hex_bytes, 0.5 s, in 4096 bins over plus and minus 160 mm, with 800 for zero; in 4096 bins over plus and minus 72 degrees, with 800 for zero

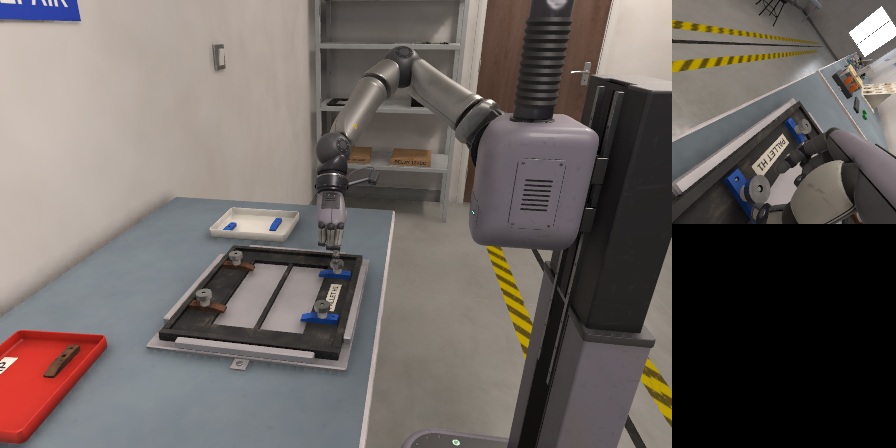R 2 395 781, 0 100 0, -6 0 -100, 22, tips 12 15 104, 13 63 105, 5 37 59, -8 35 53. Base. Camera 458, 0 40 92, 100 0 0

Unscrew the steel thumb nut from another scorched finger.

8037FF7DA800800800B8B8008008008008008008007FA80D8007FA814800800800
